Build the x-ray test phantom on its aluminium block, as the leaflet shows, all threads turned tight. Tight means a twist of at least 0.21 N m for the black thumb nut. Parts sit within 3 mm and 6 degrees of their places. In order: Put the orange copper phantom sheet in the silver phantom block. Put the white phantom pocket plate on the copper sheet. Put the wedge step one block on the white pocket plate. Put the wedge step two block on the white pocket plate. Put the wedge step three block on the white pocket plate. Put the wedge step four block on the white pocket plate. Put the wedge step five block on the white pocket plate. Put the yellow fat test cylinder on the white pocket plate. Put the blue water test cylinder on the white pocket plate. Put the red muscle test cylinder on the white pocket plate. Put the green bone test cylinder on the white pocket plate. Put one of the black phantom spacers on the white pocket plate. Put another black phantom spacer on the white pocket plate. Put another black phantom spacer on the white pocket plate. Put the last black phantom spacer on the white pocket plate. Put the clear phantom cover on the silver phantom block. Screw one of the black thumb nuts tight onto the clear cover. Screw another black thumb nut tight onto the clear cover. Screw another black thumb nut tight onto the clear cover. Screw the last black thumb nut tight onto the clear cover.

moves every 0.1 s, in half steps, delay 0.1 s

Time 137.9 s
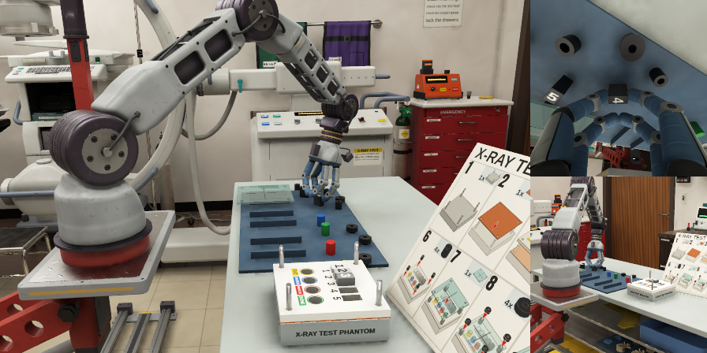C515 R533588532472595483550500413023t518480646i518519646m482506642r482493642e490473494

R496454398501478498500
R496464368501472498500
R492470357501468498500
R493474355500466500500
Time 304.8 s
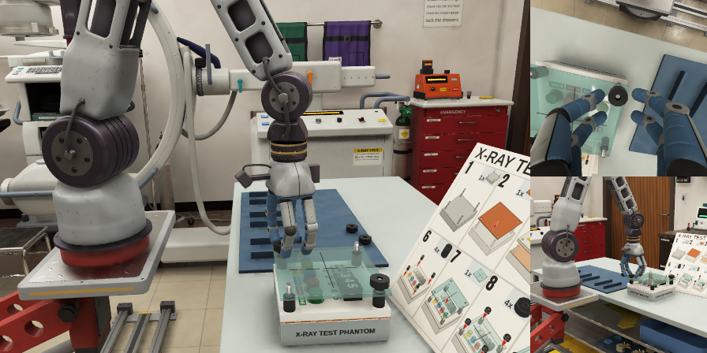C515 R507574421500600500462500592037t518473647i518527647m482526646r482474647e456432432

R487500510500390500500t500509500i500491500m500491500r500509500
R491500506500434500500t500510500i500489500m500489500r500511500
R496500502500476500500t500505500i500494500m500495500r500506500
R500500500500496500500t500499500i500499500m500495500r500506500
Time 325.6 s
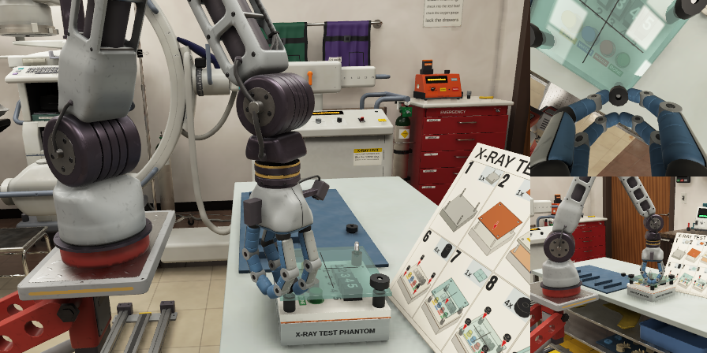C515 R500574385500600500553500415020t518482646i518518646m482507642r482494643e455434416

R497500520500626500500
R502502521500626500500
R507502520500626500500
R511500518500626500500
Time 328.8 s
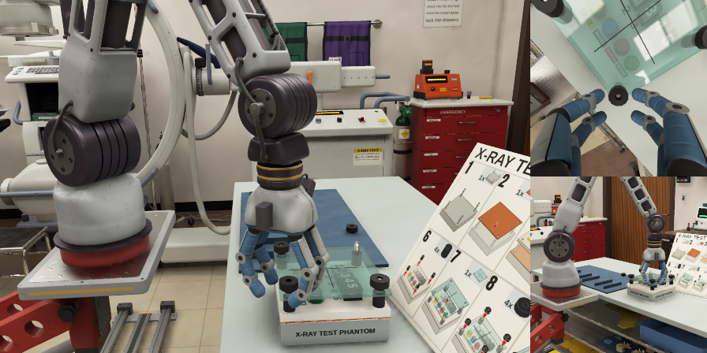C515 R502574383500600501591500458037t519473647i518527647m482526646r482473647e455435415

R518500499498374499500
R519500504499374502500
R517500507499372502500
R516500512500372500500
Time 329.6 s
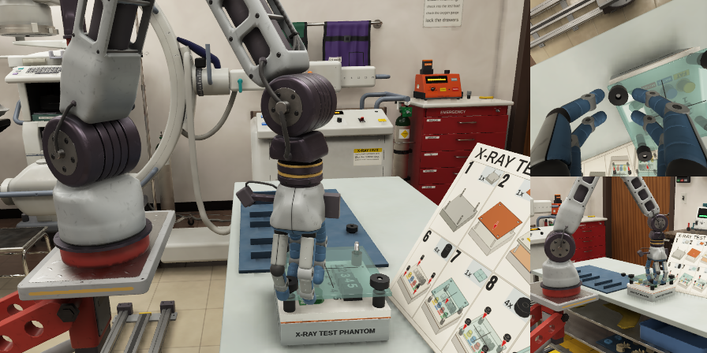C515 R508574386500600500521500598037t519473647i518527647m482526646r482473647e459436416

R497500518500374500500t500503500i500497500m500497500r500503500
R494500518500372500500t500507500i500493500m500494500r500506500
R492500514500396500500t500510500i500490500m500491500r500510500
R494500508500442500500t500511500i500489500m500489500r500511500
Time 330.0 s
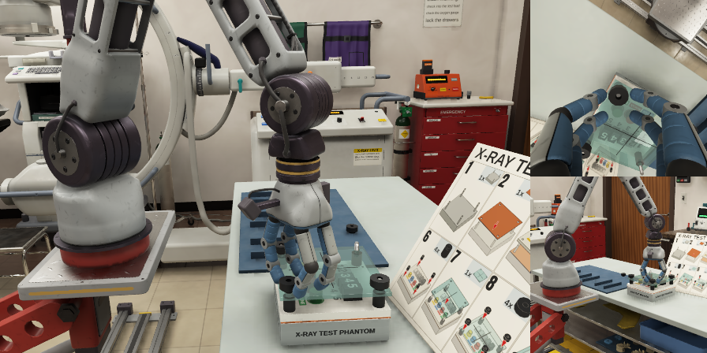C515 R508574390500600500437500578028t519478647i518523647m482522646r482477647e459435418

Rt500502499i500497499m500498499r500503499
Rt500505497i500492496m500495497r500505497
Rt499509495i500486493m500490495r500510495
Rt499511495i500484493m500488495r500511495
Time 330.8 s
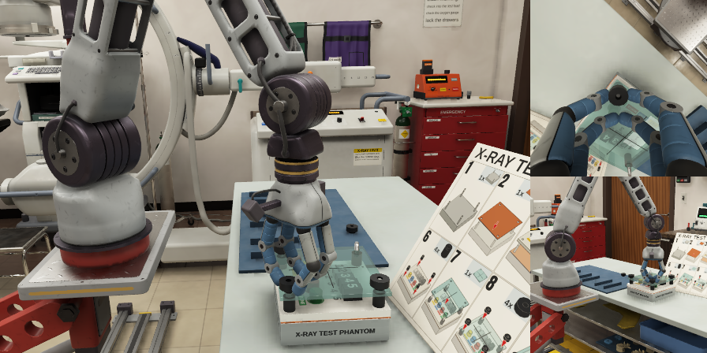C515 R508574389500600500442500581021t519482646i518519646m482506642r482493642e458435418

R504498481500626500500
R501500481500626500500
R496500482502626501500
R492498484503626500500
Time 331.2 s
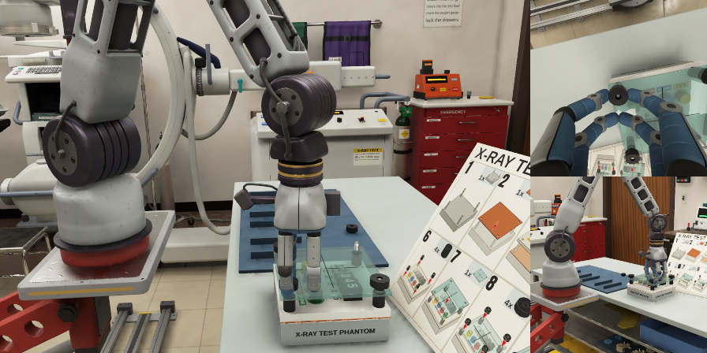C515 R508574386500600500525500597021t519482646i518518646m482506642r482493642e459436416

R488498486500628500500
R484498488500628500500
R483500490500626500500
R481500496502626501500
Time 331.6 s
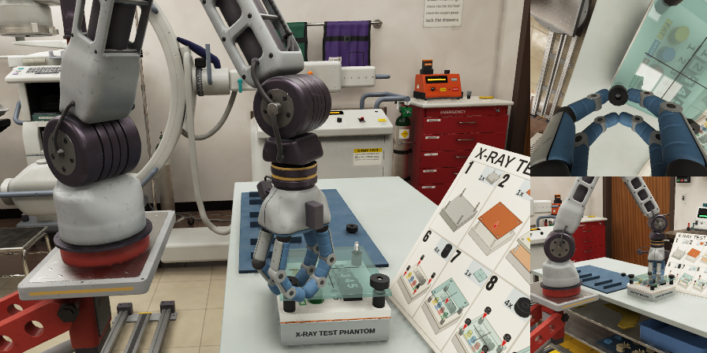C515 R506574383500600500587500550021t519482646i518518646m482506642r482493642e458436415

R482500501502626501500
R482500504500628500500
R481498509500628500500
R486500512501628498500
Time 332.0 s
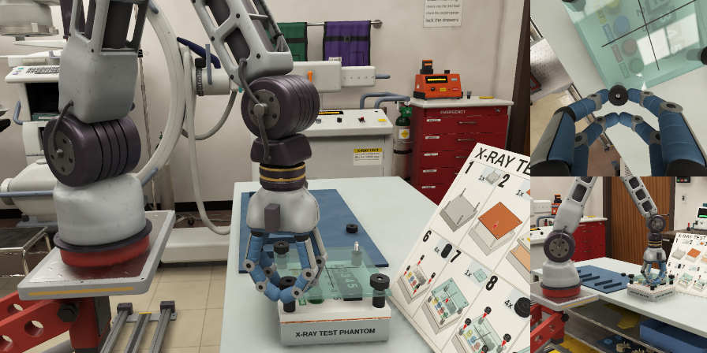C515 R502574383500600500589500454021t519482646i518518646m482506642r482493642e456435415

R488500516501626498500
R493498517502626501500
R496500519502626501500
R500500520500628500500
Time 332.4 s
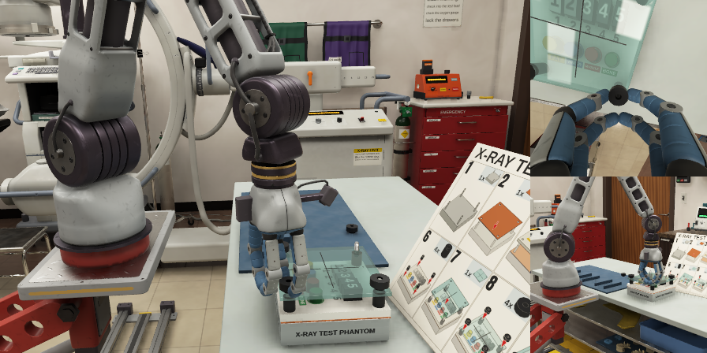C515 R500574386500600500520500402021t519482646i518519646m482506642r482493642e454434416

R506498519500628500500
R509500519500626500500
R511500516501626498500
R515498514501626498500
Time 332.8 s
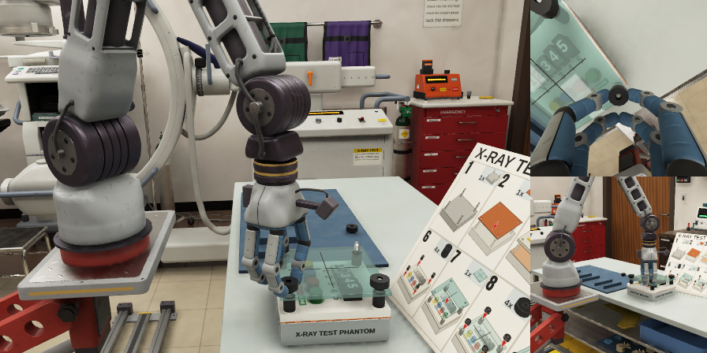C515 R501574390500600500436500423021t519482646i518519646m482506642r482493642e455434418

R518498509502628501500t500509497i500487496m500498499r500503499
R519500504502628501500t500504499i500495499m500499500r500501500
R519500501500622500500t500499500i500500499m500501500r500499500
R513500500500582500500i500501500
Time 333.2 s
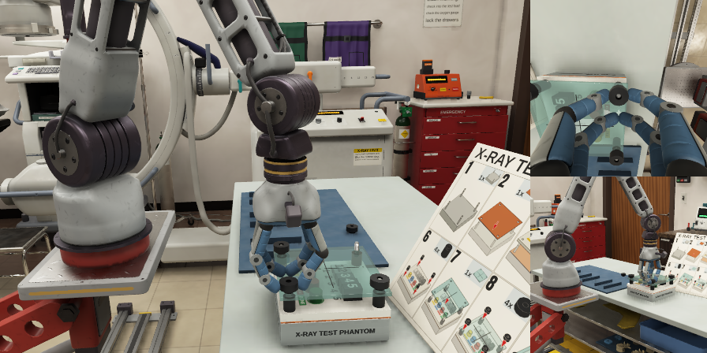C515 R504574391500600500400500502022t518481647i518519647m482507643r482493643e456434419

R506500499500534500500t500499500m500501500r500499500
Ri500501500m500501500r500499500
Rt500497500i500502500m500503500r500497500
Rt500494500i500506500m500510502r500490502
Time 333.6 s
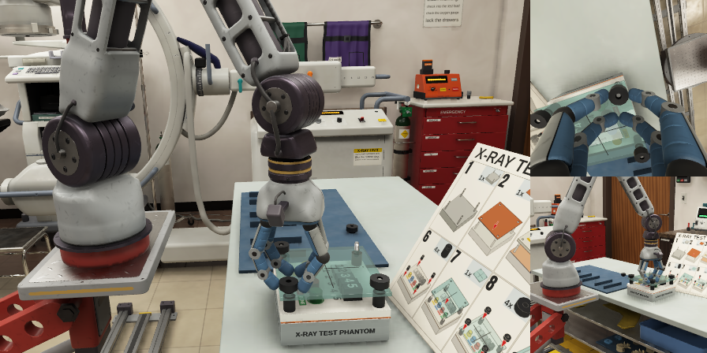C515 R505574391500600500404500527025t518480647i518521646m482508643r482491642e457434419

Rt500494500i500506500m500514503r500486503
Ri500504500m500514503r500487503
R497500500500482500500i500501500r500491502
R490500500500436500500m500506501r500495501
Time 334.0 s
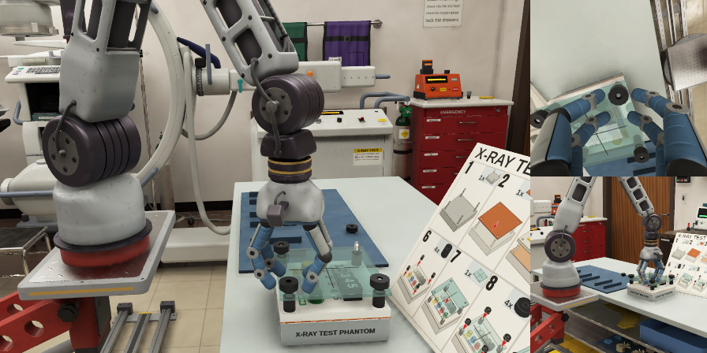C515 R505574391500600500404500526037t518474647i518527647m482522645r482478645e457434419

R483500500500396500500m500503501r500497501
R481500496500378500500
R482500494500374500500
R484500488500374500500
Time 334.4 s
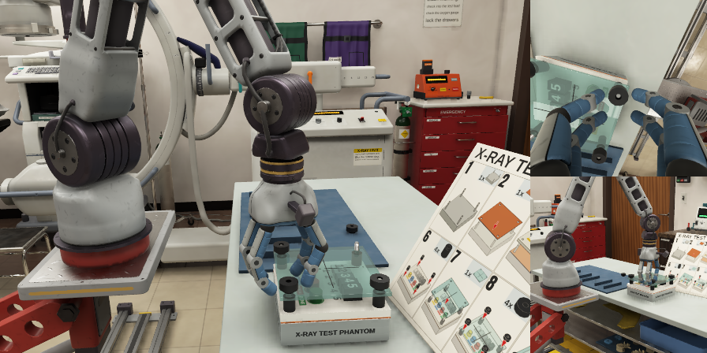C515 R502574391500600500410500457037t518473647i518527647m482526647r482474647e456434419

R488500486498374499500
R490500483498374499500
R495500484500374500500
R499500482500374500500
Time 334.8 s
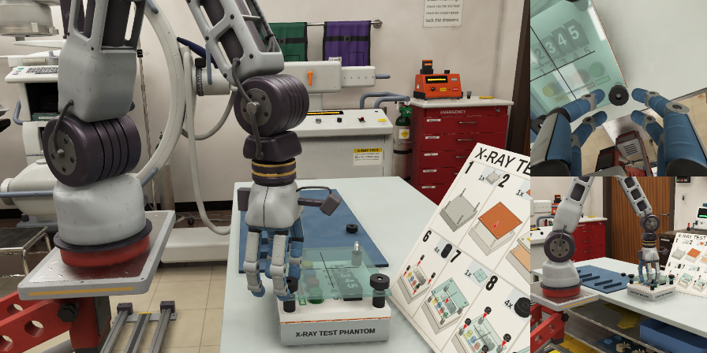C515 R500574388500600500477500403037t518473647i518527647m482526647r482474647e454433418

R504500481500374500500
R506500482500374500500
R509500484500374500500
R514500488498374499500
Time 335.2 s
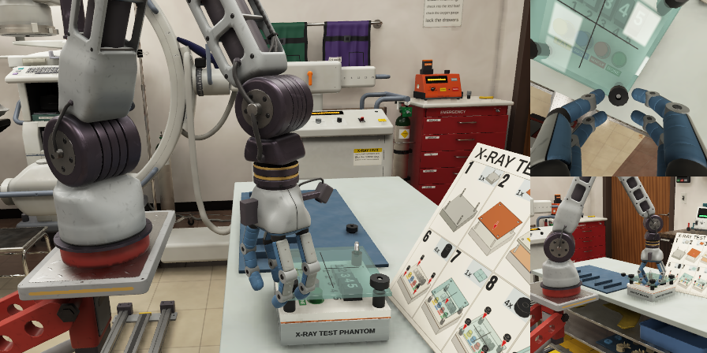C515 R500574384500600501561501421037t518473647i518527647m482526647r482474647e455434416

R517500490498374499500
R519500494500374500500
R518500499500374500500
R519500504500374500500
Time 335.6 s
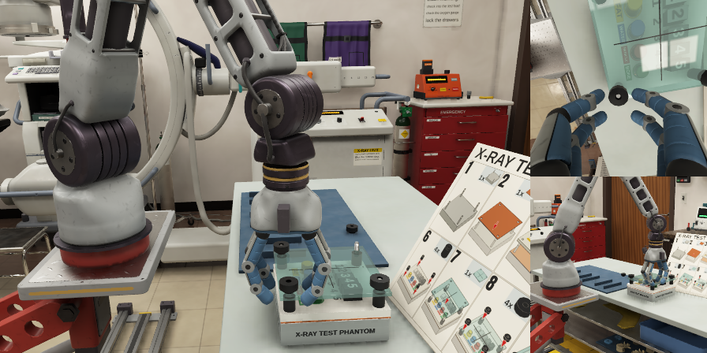C515 R504574382500600500600500498037t518473647i518527647m482526647r482474647e457435415

R517500507498374499500
R517500510498374499500
R513500512500374500500
R511500516500374500500
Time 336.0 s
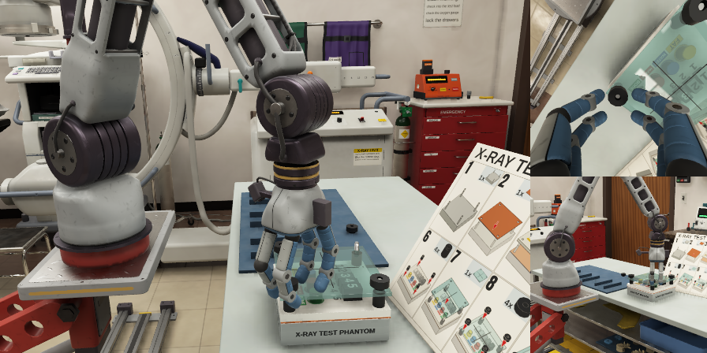C515 R507574384500600500564500576037t518473647i518527647m482526647r482474647e459436415

R506500519500374500500
R500500520500374500500
R497500518500374500500t500503500i500497500m500497500r500503500
R493500517498374499500t500507500i500494500m500494500r500506500
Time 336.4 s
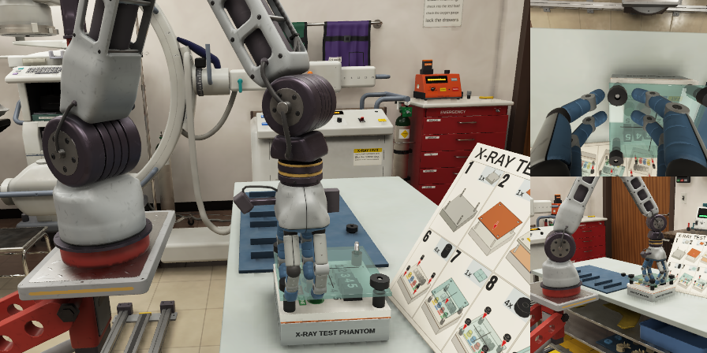C515 R508574387500600500492500600037t518473647i518527647m482526647r482474647e459436417

R492500514498392499500t500510500i500491500m500491500r500509500
R494500508500438500500t500511500i500489500m500489500r500511500
Rt500501500i500495500m500495500r500505500
Rt500499499i500500499m500495500r500505500
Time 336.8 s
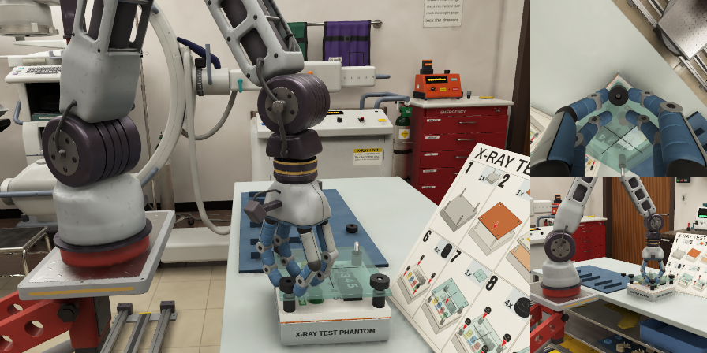C515 R507574390500600500428500570023t519481648i518520648m482516647r482484647e458435418

R500500500500500500500t500507497i500493497m500496498r500504498
R503500500500518500500t500513496i500487496m500490496r500510496
R508500493500564500500t500516494i500481493m500486493r500514493
R508500486500604500500t500515495
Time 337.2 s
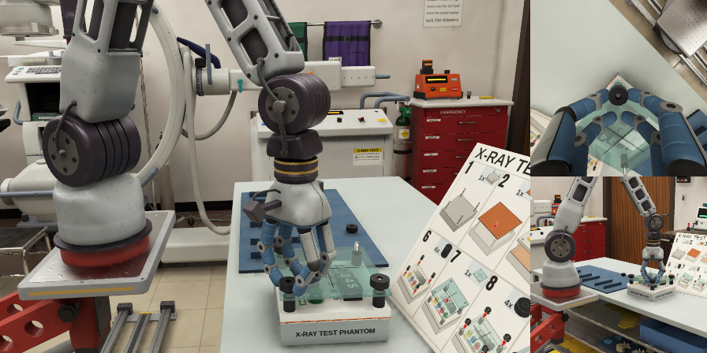C515 R507574390500600500435500576021t519482647i518519647m482509644r482491644e458435418

R506500482500624500500m500493497r500507497
R503500482500626500500
R499500482500626500500
R493500482501626498500
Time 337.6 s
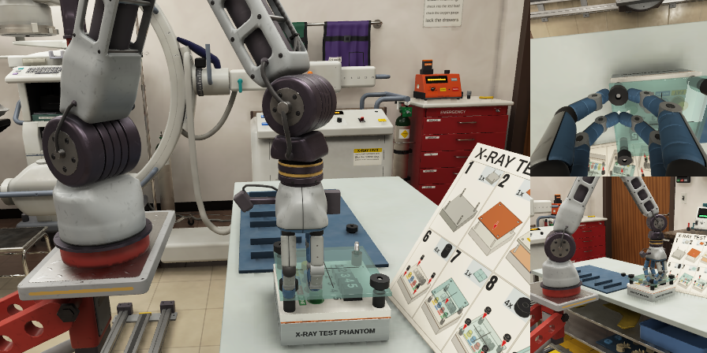C515 R508574386500600500514500599021t519482647i518518647m482506643r482494643e459436416

R490500483501626498500
R488500486502626501500
R486500489502626501500
R482500494500626500500
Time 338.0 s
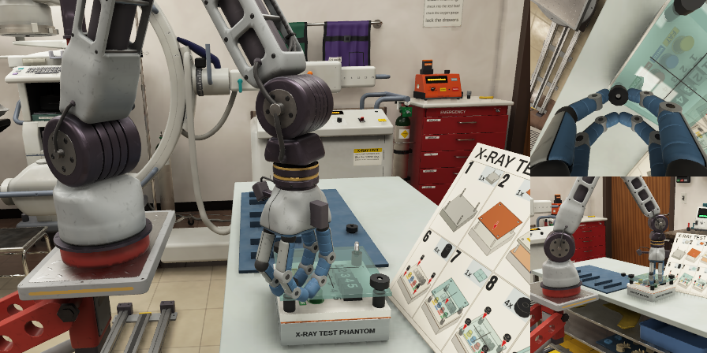C515 R506574383500600500586500551020t518482647i518519647m482506643r482494643e459436415

R481500499500626500500
R482500501500626500500
R481500506500628500500
R483500510500628500500
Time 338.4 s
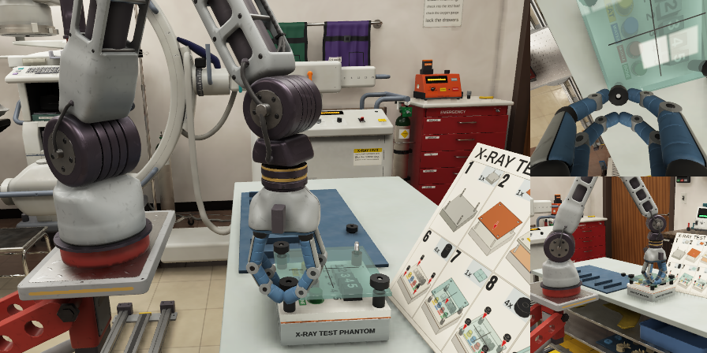C515 R502574383500600500594500466020t518482647i518519647m482506643r482494643e457435415

R486500512500626500500
R491500516500626500500
R494500518500626500500
R497500520500626500500
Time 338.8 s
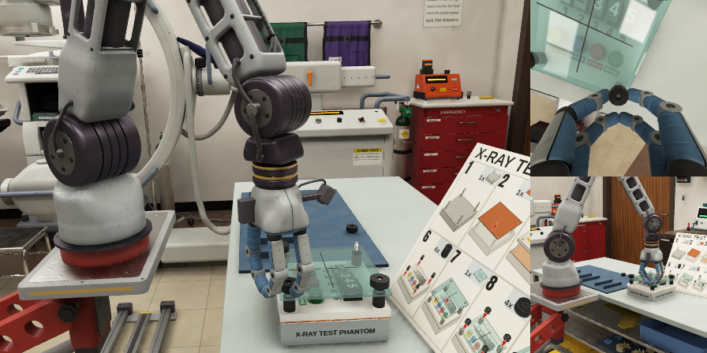C515 R500574386500600500532500405020t518482647i518519647m482506643r482494643e455434416

R501500518500626500500
R504500518501626498500
R508500516501626498500
R512500514500626500500
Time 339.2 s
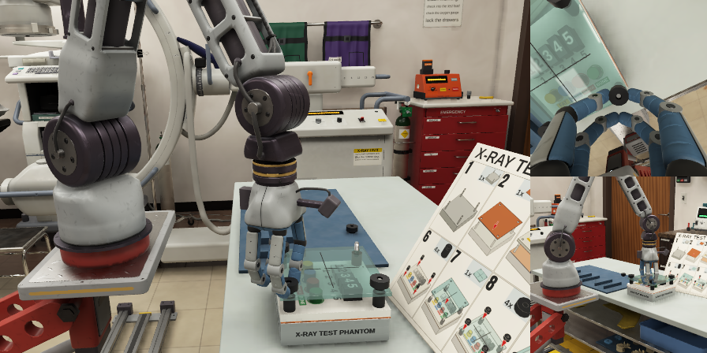C515 R500574389500600500447500415020t518482647i518519647m482506643r482494643e454434418

R516500512502626501500
R517500507502626501500t500509497i500489496m500496498r500504498
R518500503500628500500t500501500i500498500m500499500r500501500
R517500500500608500500t500499500i500501500m500501500r500499500
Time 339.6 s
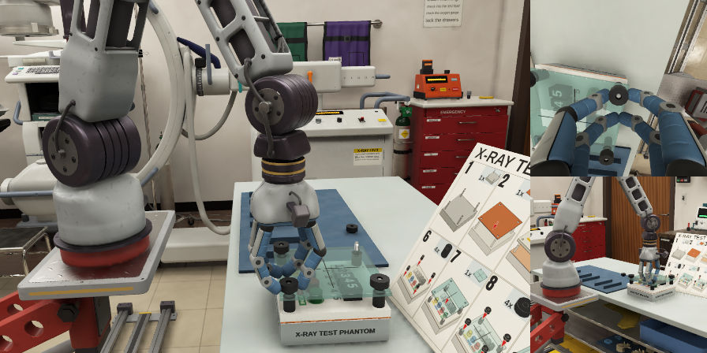C515 R504574391500600500401500488021t518482647i518519647m482506643r482494643e456434419

R510500500500562500500
R503502500500522500500t500500499i500501500m500501500r500499500
Rt500499500i500501500m500501500r500499500
Rt500496500i500504500m500504500r500496500
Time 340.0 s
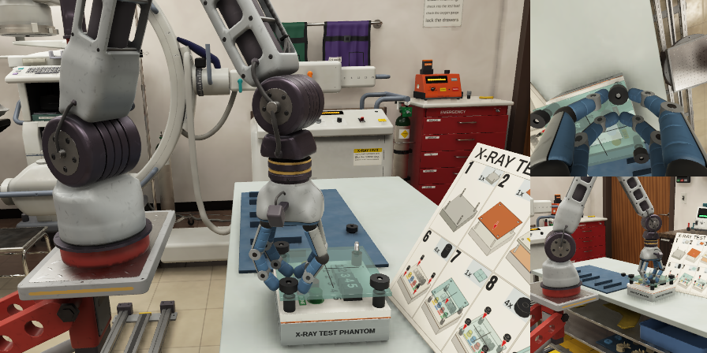C515 R505574391500600500404500527024t518480647i518521647m482508643r482492643e457434419

Rt500493500i500507500m500512502r500487502
Rt500493499i500507499m500515502r500485502
R500500500500498500500t500497499i500504499m500513502r500487502
R496498499500464500500i500501500m500508502r500492502
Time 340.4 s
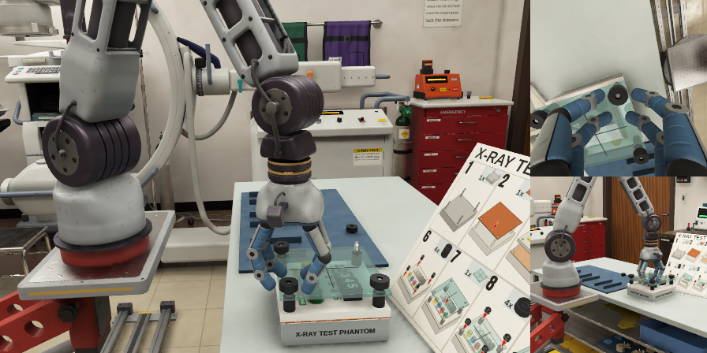C515 R505574391500600500404500527038t518473647i518527647m482520645r482480645e457434419

R487498500500416500500i500499500m500505501
R481498499500384500500r500498501
R481500496500376500500
R484500491500374500500r500499500
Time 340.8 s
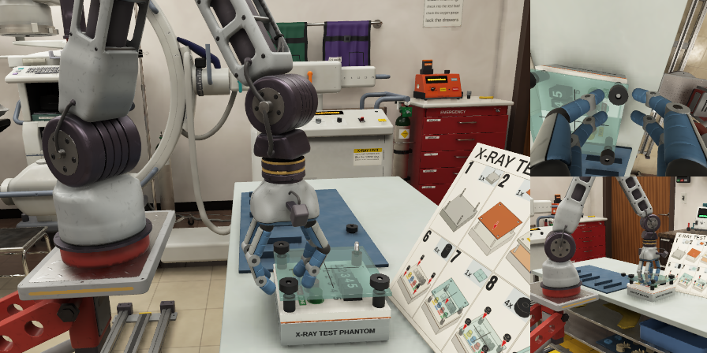C515 R503574391500600500405500468038t518473646i518527646m482526646r482475647e456434419

R487498488500374500500
R489498484500374500500
R492500484500374500500
R497500480498374499500
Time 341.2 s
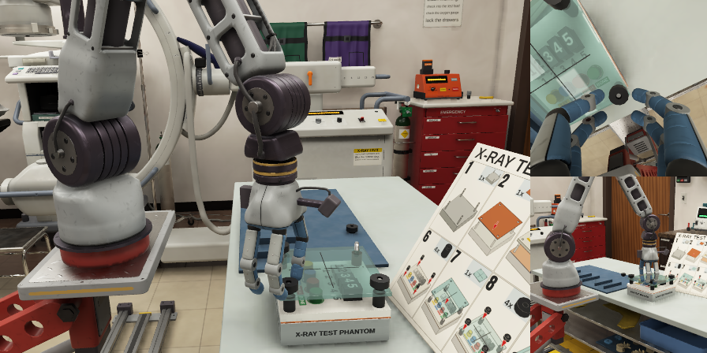C515 R500574389500600500465500406038t518473646i518527646m482526646r482474647e454433418

R500500480498374499500
R504500481500374500500
R509500484500374500500
R512500487500374500500
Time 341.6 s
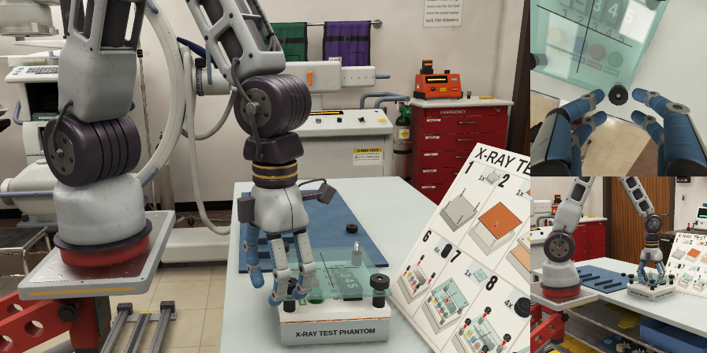C515 R500574385500600500551500414038t518473646i518527646m482526646r482474647e455434416

R516500489500374500500
R517500490500374500500
R518500496498374499500
R519500501498374499500
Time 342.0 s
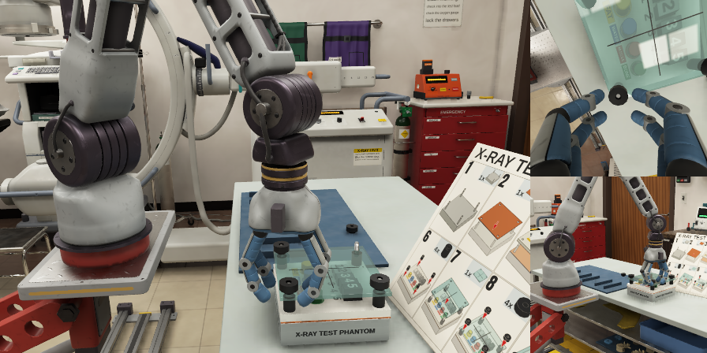C515 R503574382500600501599500485038t518473646i518527646m482526646r482474647e456435415

R518500506500374500500
R517500507500374500500
R516500512500374500500
R511500516498374499500
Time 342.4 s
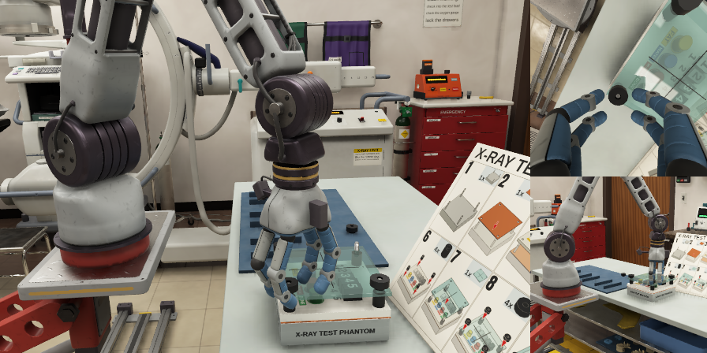C515 R507574384500600501573500568038t518473646i518527646m482526646r482474647e458436415

R507500518498374499500
R504500518500374500500
R501500518500374500500
R496500519500374500500
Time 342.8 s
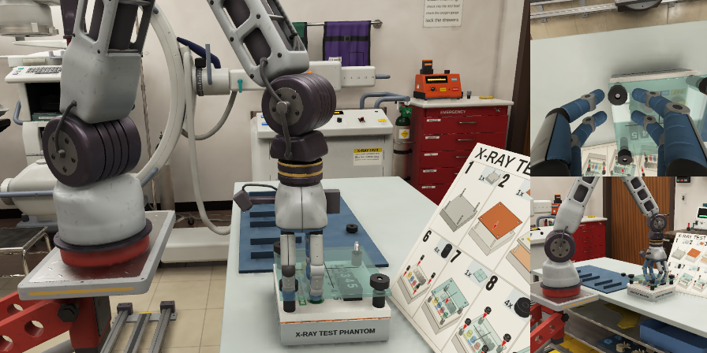C515 R508574387500600500493500600038t518473646i518527646m482526646r482474647e459436416

R491500518498374499500
R493500512500408500500
R496500505500458500500
R500500500500490500500
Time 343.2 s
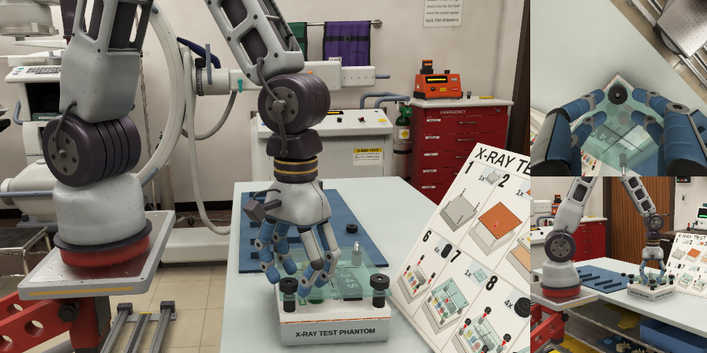C515 R507574390500600500428500569038t518473646i518527646m482526646r482474647e458435418

hold
hold
R498502499t500502500i500498500m500498500r500503500
Rt500506500i500494500m500495500r500506500
Rt500509500i500491500m500492500r500509500
